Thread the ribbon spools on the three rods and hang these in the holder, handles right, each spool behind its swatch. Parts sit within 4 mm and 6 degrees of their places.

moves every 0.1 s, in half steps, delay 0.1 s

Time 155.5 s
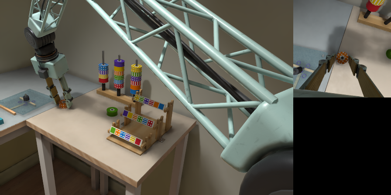C526 R410640510510596524592500460061e459489413

hold
hold
hold
R500502500500500500494
hold
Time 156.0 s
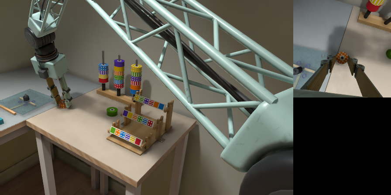C526 R410640510510596524592500460051e459489413

hold
R500490500
R500474500
R502446501
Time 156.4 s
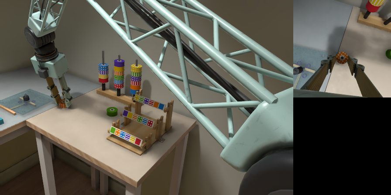C526 R410638510510596524592500460050e459489413

R506426507498500499500
R520414519
R534416533
R544418541
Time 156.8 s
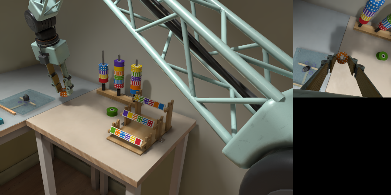C526 R413622513510596524592500461050e463480411

R547420545500498500500
R550422548
R551422546
R551422546
